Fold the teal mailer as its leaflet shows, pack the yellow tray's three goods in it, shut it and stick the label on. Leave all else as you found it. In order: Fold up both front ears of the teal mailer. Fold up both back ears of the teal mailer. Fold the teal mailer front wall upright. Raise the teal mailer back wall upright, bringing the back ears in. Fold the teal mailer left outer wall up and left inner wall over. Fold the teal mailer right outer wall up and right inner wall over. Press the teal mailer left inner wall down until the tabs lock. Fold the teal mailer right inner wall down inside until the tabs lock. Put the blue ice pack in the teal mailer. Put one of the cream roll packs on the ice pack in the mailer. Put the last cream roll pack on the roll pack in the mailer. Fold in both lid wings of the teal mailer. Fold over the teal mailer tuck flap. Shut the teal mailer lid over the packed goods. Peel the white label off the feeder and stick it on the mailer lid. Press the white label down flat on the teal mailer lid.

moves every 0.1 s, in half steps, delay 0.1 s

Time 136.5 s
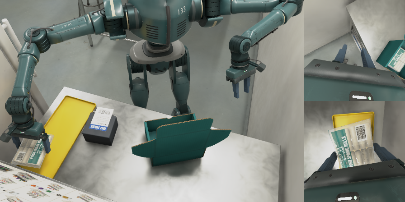C553 R385722360495597474401499515110e384664448 L591705408521591465415500448044e637645475

R596470514500492500500
R604482513500492500500e505492493
R605488511501492498500e510488483
R605492511501492498500
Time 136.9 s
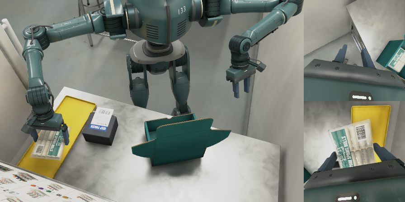C553 R407718363496597474400499509110e384662448 L591706408521591465415500448044e636644475

R603496510500492500500
R605496508500492500500
R606496509500492500500
R603498510500492500500
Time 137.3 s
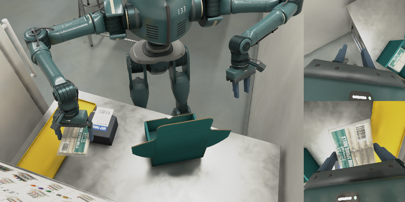C553 R430717365497596474400498504110e388661440 L591706408521591465415500448044e637644475

R603498510501492498500e534484453
R603498510501492498500
R606498509500492500500
R605500511500492500500
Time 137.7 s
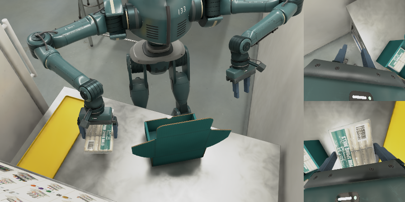C553 R453717367499597474400498498110e397658429 L591706408521591465415500448044e636645475

R602502511500492500500
R604502513500492500500
R607502512498492499500e566492449
R607502512498492499500e568490453
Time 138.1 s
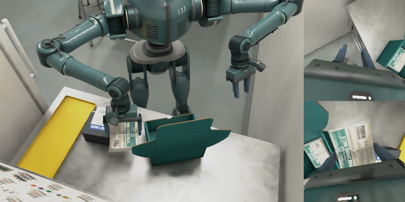C553 R476717369500597474400498492110e410657418 L591706408521591465415500448044e636644475

R602502511500492500500e573492456
R604504513501492498500e582496458
R604504513501492498500
R604504513500492500500
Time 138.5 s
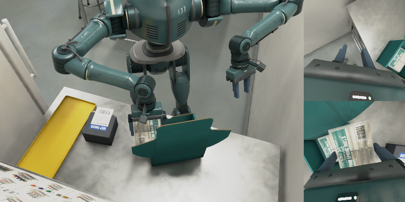C553 R499718372502597474401499486110e427656409 L591706408521591465415500448044e636644475

R604504513500492500500
R597502512498492499500
R559500510
R519500504
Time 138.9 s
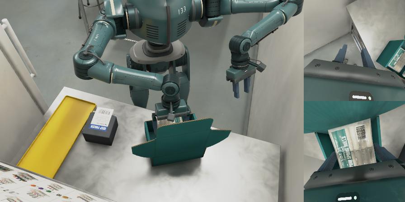C553 R518719374503597474402498481110e444657404 L591706408521591465415500448044e636644475

hold
hold
hold
R500528497
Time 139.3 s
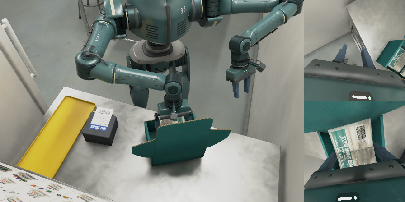C553 R518719374504596474402499481110e444657404 L591706408521591465415500448044e637644475

R500558493
R499568494
R500558497
R500544500
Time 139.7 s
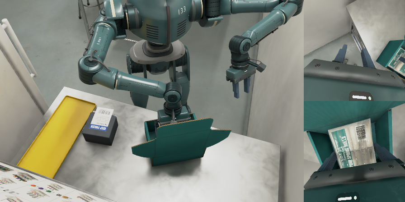C553 R518732373504597474402499481110e445663404 L591706408521591465415500448044e637644475

R500534500501500498500
R500530500502500494500e492512501
R500530500501500488500e483514503
R499524502503500485500
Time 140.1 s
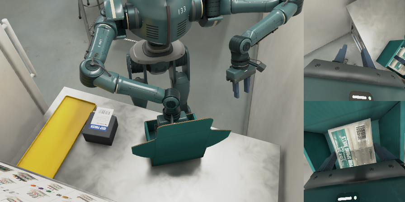C553 R518738373508596474402503481110e443666404 L591705408521591465415500448044e637644475

R499528502506500485500
R502532501507500483500
R502532501507500483500
R502526501506498485500
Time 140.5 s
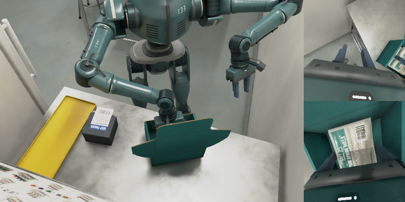C553 R518740373517596476403513481110e439669405 L591706408521591465415500448044e637645475

R500508500505498486500
R500502503503500490500
R502498501501500491500
R501496498502500494500
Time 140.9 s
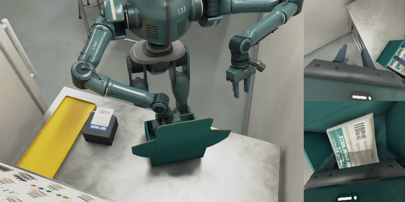C553 R519741373525594478404521481110e435671406 L591706408521591465415500448044e637644475

R500496500501500496500
hold
R500498500
hold
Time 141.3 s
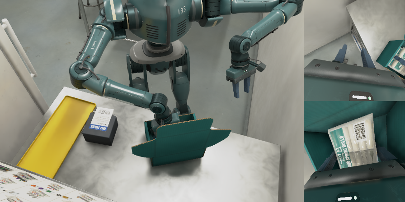C553 R519741373527594479405523481110e434671406 L591706408521591465415500448044e637644475

hold
R498490503 L495496487499516502500
R494476505 L488492472497530500500
R489458509 L486490465497536500500
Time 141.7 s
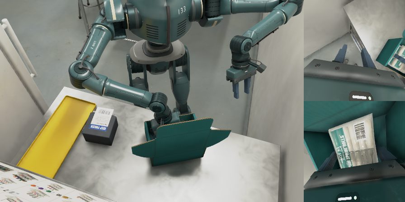C553 R518738374527594479405523481110e433670406 L590705405517591462409499458044e637645475

R485446511500498500496 L486490465496536502500
R487442505497486498500 L486490468496536502500
R491438496492472497496 L486492468497536500500
R489438492491464499500 L484492467497536500500
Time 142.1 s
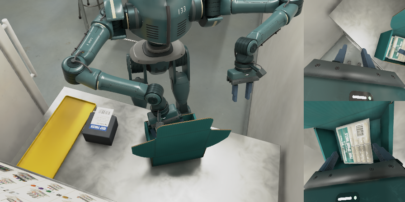C553 R515725375531593479408524470102e427665408 L587703398505590457401498484044e637646474

R485442494491462499496e475472511 L486490468496536502500
R478446497491464496500 L486490471498536503500e496498495
R468448500491464496496 L486490471496536502500
R458452500491464499500 L486490468496536502500
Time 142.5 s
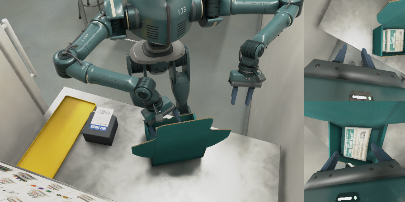C553 R510713374538591482420523444094e420660411 L584700391491589455401496512044e636646473

R457456501491464499496 L485492470497536500500
R457458501491464496500 L485490470497536500500
R453460501491464496496 L486490471497536500500
R452462495490464497500 L485490470496536502500
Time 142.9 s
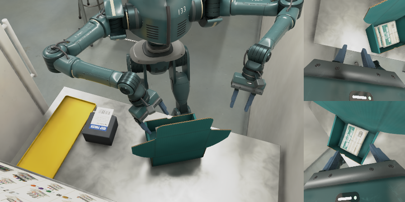C553 R500704374545588487439520424086e410659417 L580698384479588458408496538044e635647469

R453464486491462499496 L485492470496536502500
R456470476491462499500 L488490469496536502500
R460474467490464497496 L488490472497536500500
R463480459490464497500 L488490472497536500500
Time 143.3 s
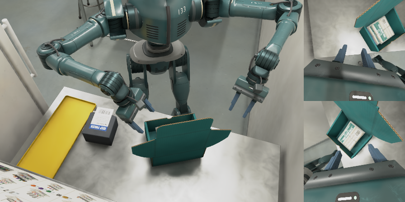C553 R491697369549587493463514408078e407660420 L577696377467587463422497562044e632649463

R466486454490464497496 L485492472497536500500
R471490448491464496500 L486492471496536502500
R475492445492464497496 L488492472496536502500e476502465
R477494447490464497500 L488492472497536500500e471502462
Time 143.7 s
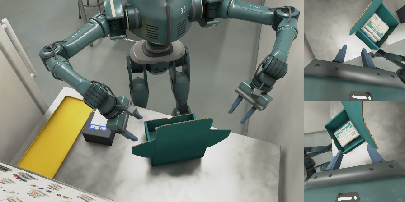C553 R484694358552585502489509401070e411661416 L574694371457586472441497581044e627651456

R475494445488464499496 L488490472497536500500
R475496443490464497500 L488490472497536500500
R478496448490466497496 L488490472497536500500
R488498469493480500500 L488492472496536502500
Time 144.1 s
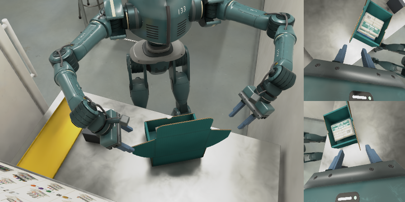C553 R479693346552585510516501401062e423660410 L572692365451585483466499594044e619653446

R495498489497494500496 L490492476496532502500
L493494485497520500500
R498500499500500500496
R500500500
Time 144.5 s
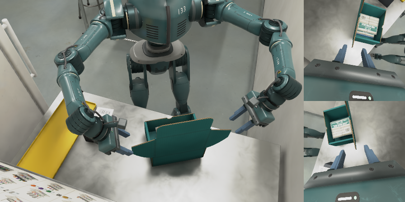C553 R478693345552585510519500402054e425659409 L570691362448585490481500598044e612654441

R502500501500500500496
hold
R500502500500500500494 L500502500
R512522501 L487520494502500501500
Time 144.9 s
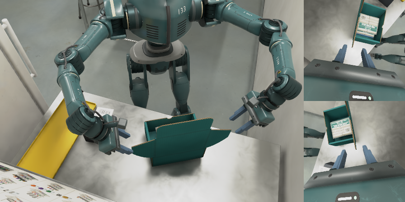C553 R478693345552585510519500402044e425659409 L570691362448585489481500598044e612654441

R528546503502500501500 L474546489
R532552503 L469552488
R527542504 L474542491
R515522503 L485522497500500500500
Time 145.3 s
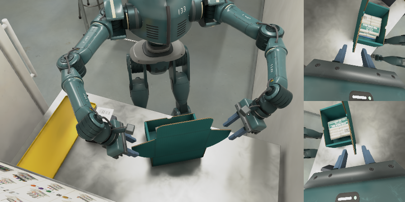C553 R484702346552585511519501402044e426664408 L565700359448585490481499598044e609658438

L494508501
R502500501
R500500500500500500494 L500500500500500500494
hold
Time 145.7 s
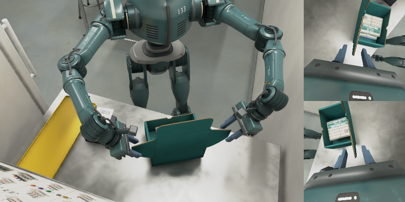C553 R485703346552585511519501402041e426664408 L564701359448585491481499598043e609659438

R500500500500500500494
R500500500500500500494 L500500500500500500494
R500500500500500500494
R500500500500500500494 L500500500500500500494
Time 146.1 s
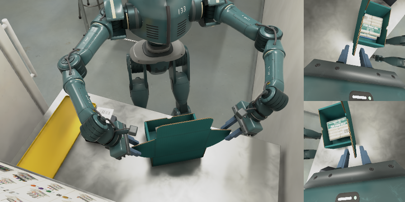C553 R485703346552585511519501402029e426664408 L564701359448585491481499598032e609659438

R500500500500500500494
R500500500500500500494 L500500500500500500494
R500500500500500500494
R500500500500500500494 L500500500500500500494
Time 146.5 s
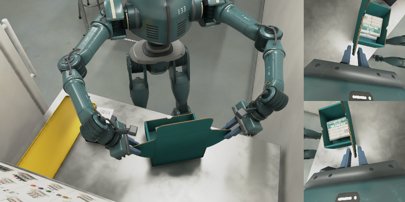C553 R485703346552585511519501402017e426664408 L564701359448585491481499598020e609659438

R500500500500500500494
R500500500500500500495 L500500500500500500495
R500500500500500500497
R500500500500500500497 L500500500500500500497
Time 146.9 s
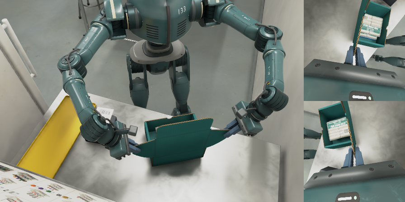C553 R485703346552585511519501402005e426664408 L564701359448585491481499598008e609659438

hold
R500500500500500500497 L500500500500500500497
hold
hold
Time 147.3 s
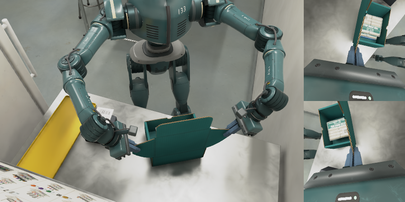C553 R485703346552585511519501402002e427664408 L564701360448585491481499598002e609659438

R500500500500500500504 L501500498500498500504
hold
hold
hold
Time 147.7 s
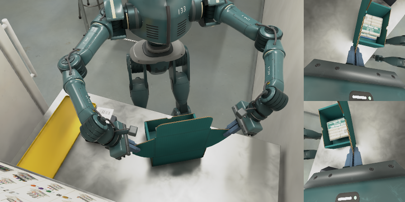C553 R485703346552585511519502402002e427664408 L564701360448585491481499598002e609659438

hold
R499500509498516499500 L499498509500484500500
R497500518498532499500 L496498517501466498500
R498500523500538500500 L492498521501460498500
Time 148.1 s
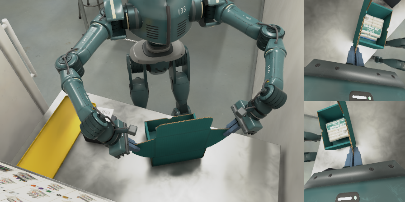C553 R484703348553585504507501400002e420665411 L563701361449585484469499595002e614658441

R499500522500538500500 L493500520501462498500e536480533
R503500520500536500500e456490528 L492500519501462498500e528474530
R503500520500538500500 L490498517503462500500e520472524
R505500521500538500500 L487498518503460500500
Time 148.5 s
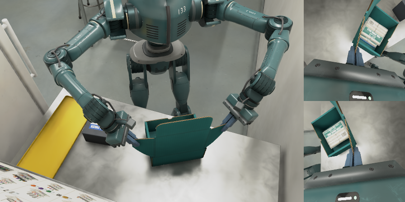C553 R485703352552585489478501403002e410663417 L562701365456585470443500582002e621653448

R506500519500538500500 L487498515503460500500
R509500519500538500500 L487498515503462500500
R509500519502538501500 L485498514503462500500
R510500517500538500500 L484498513503460500500
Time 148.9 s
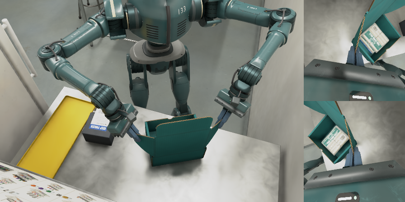C553 R486703357546585474450501413002e405662421 L559701368467585459422500562002e622647451

R510500517500538500500 L482500512503460500500
R513500516500538500500 L482500512503460500500
R514500515500538500500 L483500510503462500500
R517500514500538500500 L481500509503462500500
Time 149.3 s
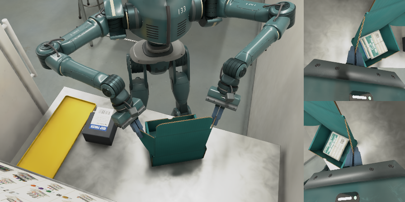C553 R489703360536585462428500431002e406660421 L555701371480585451407500537002e618640450

R517500514500538500500 L481500506503460500500
R518500513500538500500 L481500506503460500500e458470480
R517502510501536498500 L480500503503462500500
R519502508501538498500 L480500503503462500500
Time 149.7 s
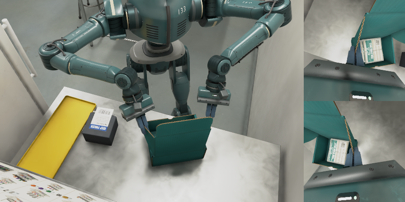C553 R493703363524585453411500455002e410658417 L550701372495585447400500509002e610635445

R520502509500538500500e535486478 L480500501501462498500
R519504511496536499500 L480504503496462499500
R516510516488532496500 L481508509488466499500
R508518520477522494500 L486514517478476497500
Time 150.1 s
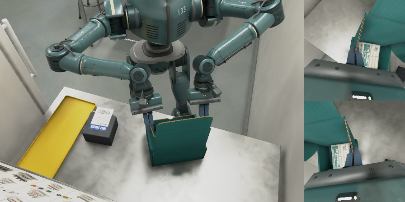C553 R497704365511582444402500481002e418656413 L546702373511582444402500481002e600632441

R500524524469512492500 L491520523470486494500
R496528527467506491500 L493524527467494494500
R494530523466502493500 L496528527466498493500
R493534520466500493500 L497530522466500493500e473518479
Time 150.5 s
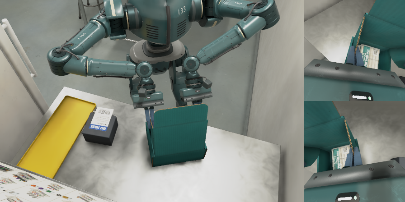C553 R497709371512565425401501485002e416662413 L544707378517564425403499476002e596633438

R493532517467502491500 L496528519467500494500e467522477
R495522511482502494500 L496516512482498497500
L499506504496498499500
hold
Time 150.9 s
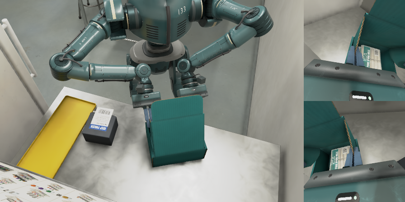C553 R496712374514551415401502485002e415668414 L543711381519551416403498476002e591636435

hold
R498504499503500500522
hold
hold
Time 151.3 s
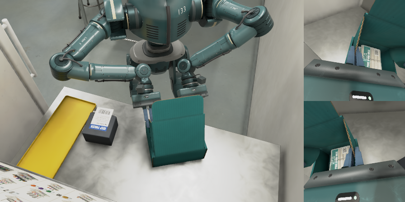C553 R496713374514551415401502485016e415668414 L544711381519552417403497476002e591636435

hold
hold
hold
R497490518
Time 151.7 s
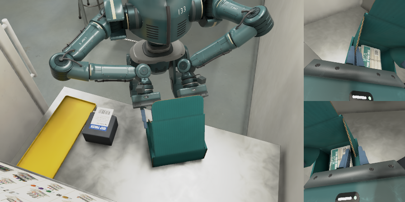C553 R496713373514552416401502485024e415668414 L544711381519552417403497476002e591636435

R491472550e496484502
R484458550502494504526
R480458518508482513500
R477460494512474518500
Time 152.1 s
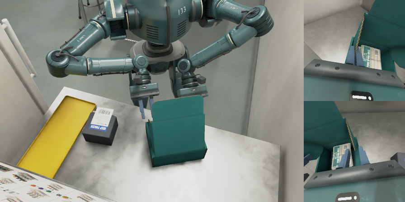C553 R493705381517555418402498479036e410663417 L543711381519552417403498476002e591636435

R478460487513472519500
R476460485513470519500
R477458484513470519500
R477460484513470519500
